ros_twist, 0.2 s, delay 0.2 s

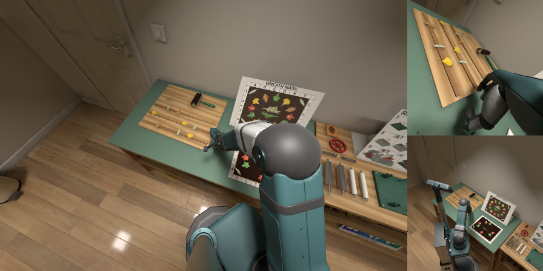R 224 530 50, -5 3 -100, 40 92 1, 29, tips 16 17 107, 16 77 107, 6 43 74. Base. Head 58 60. Camera -25 230 788, 27 42 -87, 85 -53 0

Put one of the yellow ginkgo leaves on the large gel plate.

twist: {linear: {x: -0.133, y: 0.204, z: -0.005}, angular: {x: -0.08, y: -0.17, z: 0.52}}
gripper: {position: 0.029}
thumb: {thumb_x: 0.000, thumb_y: 0.000, thumb_z: 0.000}
index: {index_x: 0.000, index_y: 0.000, index_z: 0.000}
middle: {middle_x: 0.000, middle_y: 0.000, middle_z: 0.000}
cmd_vel: {linear: {x: 0.000, y: 0.000}, angular: {z: 0.00}}
head: {pan: 0.00, tilt: 0.00}
